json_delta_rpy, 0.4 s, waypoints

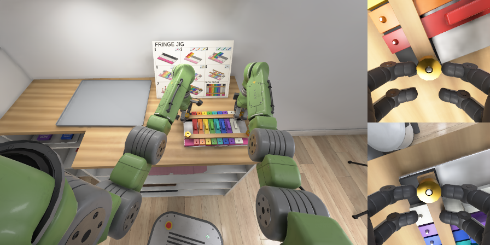R 670 -135 36, 0 0 -100, -100 1 0, 28, tips 19 -22 131, 18 22 130, -18 21 130, -18 -22 130. L 597 140 35, 0 0 -100, -99 15 0, 28, tips 19 22 131, 18 -22 131, -18 -22 131, -18 21 130. Base. Camera 106 18 664, 57 14 -81, 24 -97 0

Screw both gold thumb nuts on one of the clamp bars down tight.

{"right": {"position": {"x": -15.4, "y": -7.6, "z": -0.7}, "rotation": {"roll": 0.5, "pitch": -0.1, "yaw": 54.1}, "thumb": {"thumb_x": 0.0, "thumb_y": -0.9, "thumb_z": 0.0}, "index": {"index_x": 0.0, "index_y": -0.1, "index_z": -0.2}, "middle": {"middle_x": 0.0, "middle_y": 0.3, "middle_z": 0.1}, "ring": {"ring_x": 0.0, "ring_y": 0.2, "ring_z": 0.0}}, "left": {"position": {"x": -15.4, "y": -6.0, "z": 0.1}, "rotation": {"roll": 0.0, "pitch": -0.1, "yaw": 55.0}, "thumb": {"thumb_x": 0.0, "thumb_y": -0.4, "thumb_z": 0.1}, "index": {"index_x": 0.0, "index_y": -0.4, "index_z": 0.2}, "middle": {"middle_x": 0.0, "middle_y": -0.1, "middle_z": -0.1}, "ring": {"ring_x": 0.0, "ring_y": -0.3, "ring_z": -0.2}}, "base": {"forward": 0.1, "left": -0.3, "turn_left": 0.0}}
